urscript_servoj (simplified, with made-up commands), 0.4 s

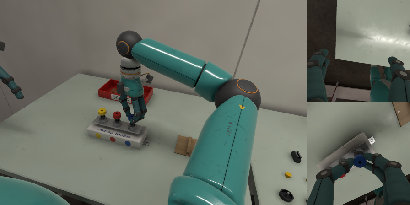R joints 122 53 -66 98 101 -102 -158, 501 -82 106, -1 -2 -100, -61 -79 2, 19, tips 0 -18 145, 12 18 146, -12 18 146. L joints 151 98 -95 113 -64 101 -44, 430 318 180, 0 0 -100, 0 -100 0, 126, tips 0 75 145, 12 -74 147, -12 -74 147. Torso joints 339. Base. Camera 27 -204 482, 83 9 -55, 15 -99 6
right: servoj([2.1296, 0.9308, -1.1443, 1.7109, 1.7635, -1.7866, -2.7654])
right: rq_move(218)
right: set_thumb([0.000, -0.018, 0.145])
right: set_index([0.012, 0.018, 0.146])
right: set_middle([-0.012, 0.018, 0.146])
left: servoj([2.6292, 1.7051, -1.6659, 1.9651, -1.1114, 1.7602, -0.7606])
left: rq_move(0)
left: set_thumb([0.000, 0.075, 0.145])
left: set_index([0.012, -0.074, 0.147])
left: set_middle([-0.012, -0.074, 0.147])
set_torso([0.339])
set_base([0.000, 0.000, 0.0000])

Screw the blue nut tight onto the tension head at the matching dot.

right: servoj([2.1434, 0.9408, -1.1786, 1.6944, 1.7933, -1.7619, -2.2563])
right: rq_move(247)
right: set_thumb([0.000, -0.005, 0.140])
right: set_index([0.012, 0.008, 0.143])
right: set_middle([-0.012, 0.007, 0.143])
left: servoj([2.6262, 1.7049, -1.6679, 1.9668, -1.1128, 1.7566, -0.7607])
set_torso([0.340])
